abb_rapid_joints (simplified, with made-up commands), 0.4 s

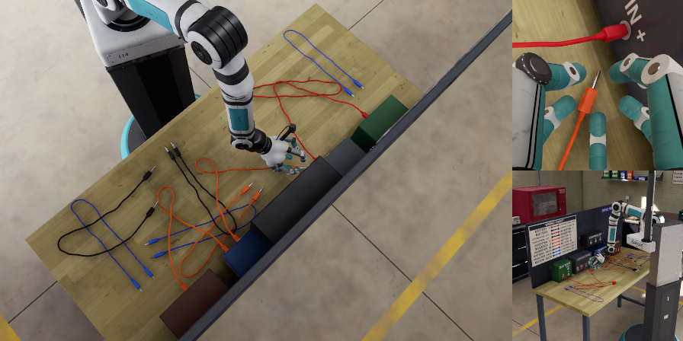R joints -27 69 106 -39 -41 113, 514 350 60, 33 63 -71, 74 -63 -22, 45, tips 0 -31 146, 29 -10 146, 18 25 147, -18 25 147, -29 -10 147. Torso joints 932. Base. Camera 868 15 1351, -27 15 -95, 37 93 4
MoveAbsJ [-27.2,69.2,105.9,-38.5,-41.2,112.6], v10, fine, tool0;
g_MoveTo 45.3;
Set_thumb [0.0,-30.8,146.5];
Set_index [29.5,-9.7,146.4];
Set_middle [17.9,24.8,146.6];
Set_ring [-17.7,24.9,147.1];
Set_little [-29.4,-10.0,146.9];
Set_torso [931.9];
Set_base [0.0,0.0,0.0];

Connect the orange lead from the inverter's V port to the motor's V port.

MoveAbsJ [-26.6,73.0,101.0,-40.7,-39.8,113.3], v80, fine, tool0;
g_MoveTo 45.2;
Set_thumb [0.0,-30.9,146.5];
Set_index [28.9,-8.9,146.2];
Set_middle [18.5,25.2,147.2];
Set_ring [-17.9,25.0,147.0];
Set_little [-29.0,-9.9,147.0];
Set_base [0.2,0.1,0.0];
